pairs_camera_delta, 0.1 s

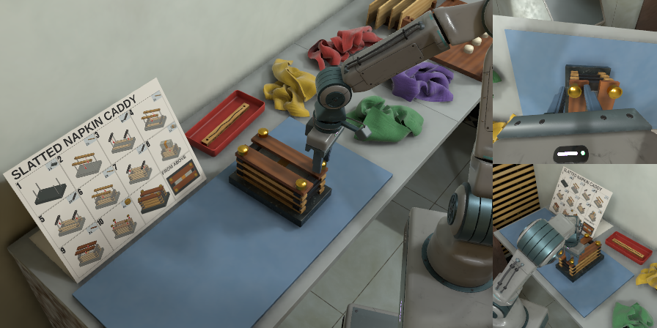R 179 -4 1302, -1 69 73, -52 62 -59, 35. Base. Camera 1091, 0 -68 -73

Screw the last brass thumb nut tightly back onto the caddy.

position x=+0 y=+0 z=+0 rotation rx=+0.0 ry=+1.4 rz=+1.5 grip=-35 | base forward=+0 left=+0 turn_left=+0.0
